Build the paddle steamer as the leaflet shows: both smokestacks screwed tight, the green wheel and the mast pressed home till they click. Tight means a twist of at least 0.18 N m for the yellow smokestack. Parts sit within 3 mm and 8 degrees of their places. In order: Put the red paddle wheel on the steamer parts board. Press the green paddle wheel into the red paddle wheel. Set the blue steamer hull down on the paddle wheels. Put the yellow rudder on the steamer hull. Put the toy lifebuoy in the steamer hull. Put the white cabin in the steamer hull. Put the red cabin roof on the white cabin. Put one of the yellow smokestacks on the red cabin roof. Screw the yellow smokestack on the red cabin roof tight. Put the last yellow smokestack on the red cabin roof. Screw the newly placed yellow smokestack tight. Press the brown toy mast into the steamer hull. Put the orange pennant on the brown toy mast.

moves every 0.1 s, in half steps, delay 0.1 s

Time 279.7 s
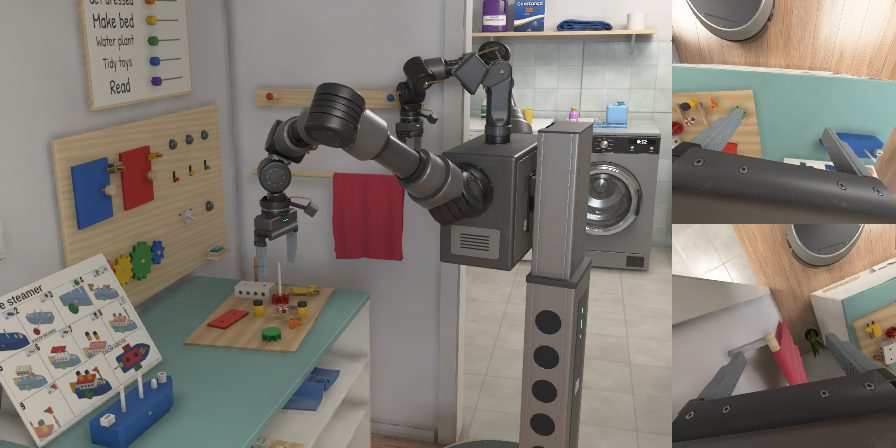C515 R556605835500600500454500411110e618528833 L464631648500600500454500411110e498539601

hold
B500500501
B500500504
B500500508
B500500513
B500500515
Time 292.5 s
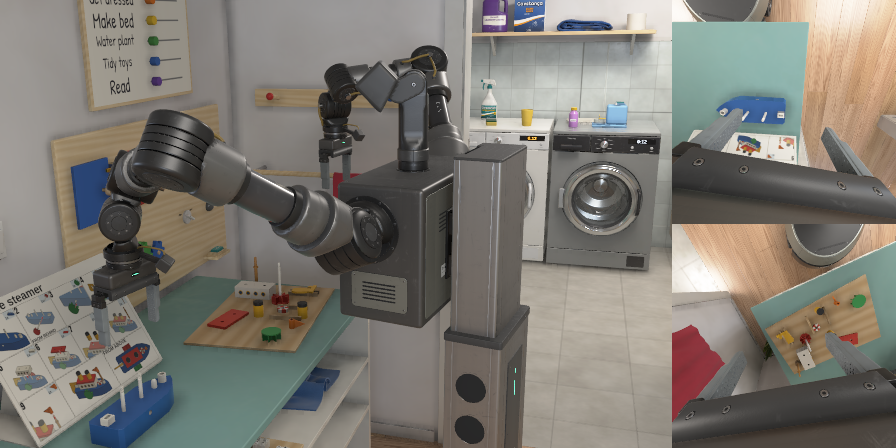C515 R497605755500600500453500412110e560528752 L403632565498600503449502414110e441541515

L488524461511520513500e530536439
L488532463513524515500e532544437
L491540467514528517500e532554435
L492546475516532519500e532564435
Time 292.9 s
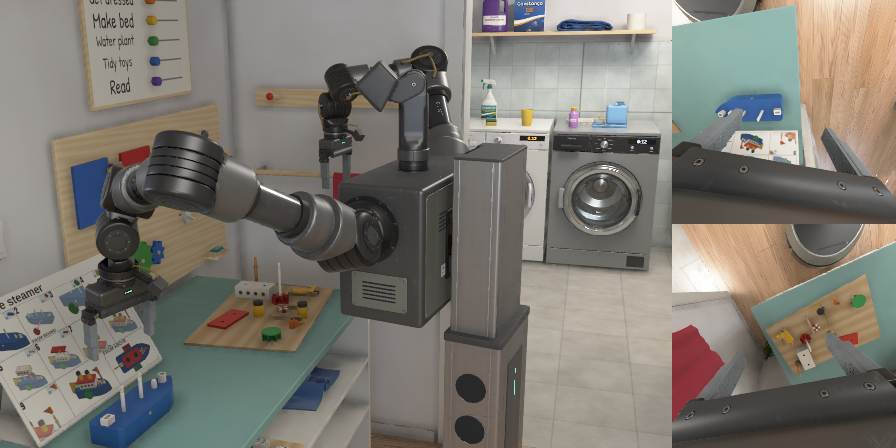C515 R497605755500600500453500412110e560528752 L400636557490599513437504423110e446548504

L495554484516534521500e530576437
L496564498516538525500e527588443
L497570514515542527500e521598450
L499572534515544529500e512610461
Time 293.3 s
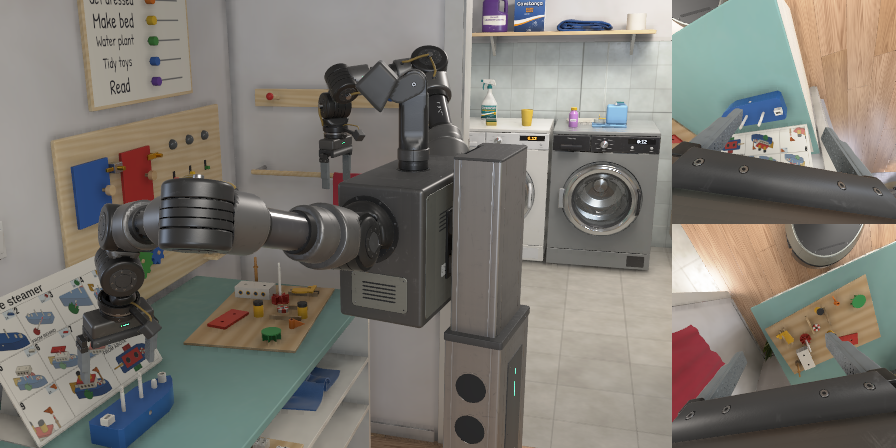C515 R497605755500600500453500412110e560528752 L399647553481595527421502439110e452562492

L503574558515548531500e504618474
L506572582513552535500e493622487
L507568602512556537500
L510560626510560541500e468620521
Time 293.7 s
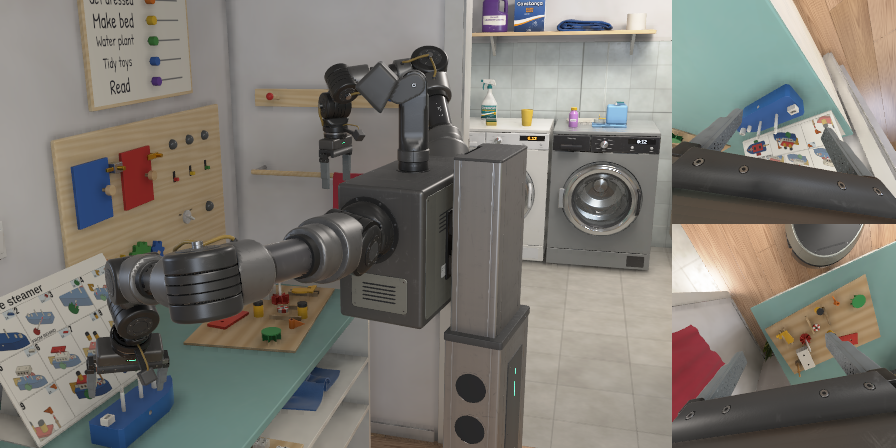C515 R497605755500600500453500412110e560528752 L399661563474587543406488467110e453584486

L515550641508562543500e459614536
L521534657506562548500e449602553
L529524656501562550500e442584564
L536514645495560551500e436562572
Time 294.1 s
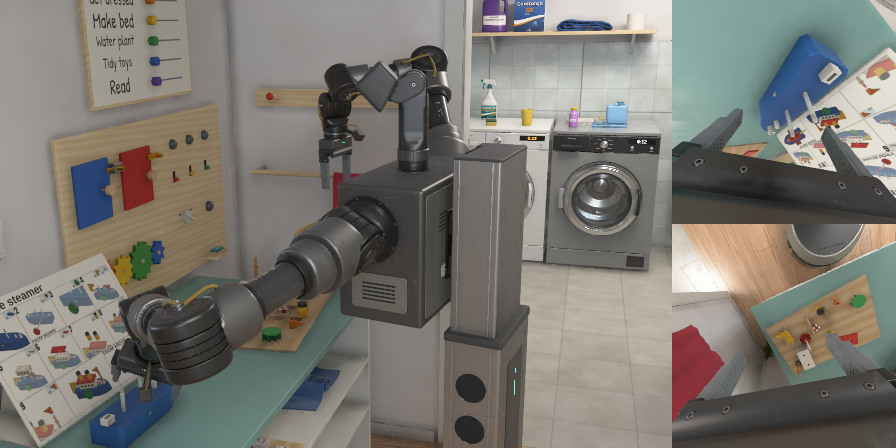C515 R497605755500600500453500412110e560528752 L402671589472576559408462505110e446606493

L536508623489558551500e438540572
L533504591481552550500e442516568
L528504560474548549500e447494561
L519502528470540547500e454474548
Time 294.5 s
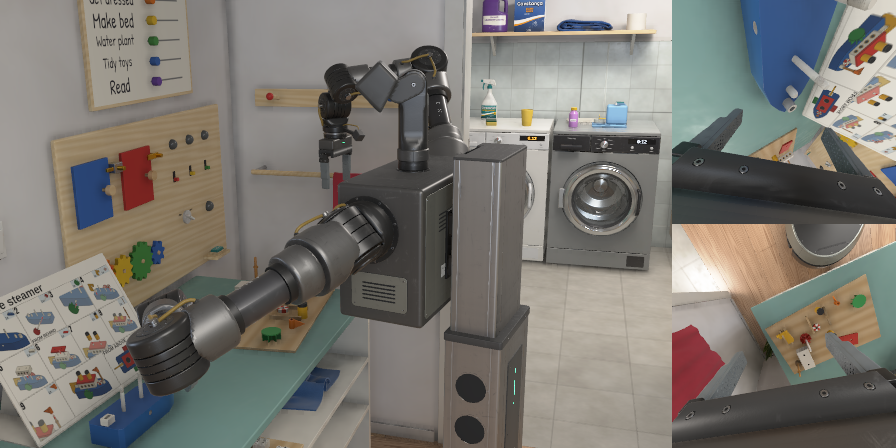C515 R497605755500600500453500412110e560528752 L408673614471570565434436540110e434615507

L508500503466536545500e461464538
L501498486464532546500e469460531
L494496474462530544500e470452527
L489492469462526544500e472450527
